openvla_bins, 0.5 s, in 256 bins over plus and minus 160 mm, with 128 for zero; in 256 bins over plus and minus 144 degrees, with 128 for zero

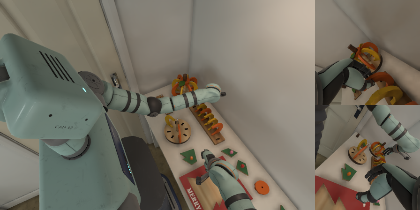R 213 258 762, 9 59 80, -7 -80 60, 42, tips 13 12 105, 18 66 105, 3 67 105. L 244 -27 1002, 10 59 80, 40 72 -57, 5, tips 12 -32 104, 20 -49 106, 5 -49 105. Base. Camera 936, -10 -59 -80

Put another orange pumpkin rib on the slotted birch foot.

128 128 128 128 128 128 133 128 128 128 128 128 128 128 128 128 120 98 85 130 139 136 0 128 127 128 128 129 127 128 129 128 128 128 128
